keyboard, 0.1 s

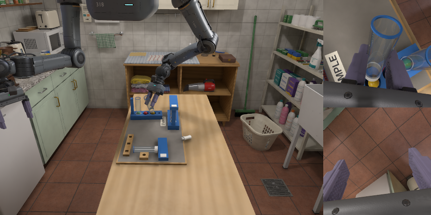R -569 444 768, 11 99 -11, -51 -4 -86, 94. L -68 568 1176, -37 75 -55, -83 0 56, 30. Base. Camera 687, 0 45 89, 100 0 0

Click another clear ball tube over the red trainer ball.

L> a5 r1 w9 k4 e5 j4 x30
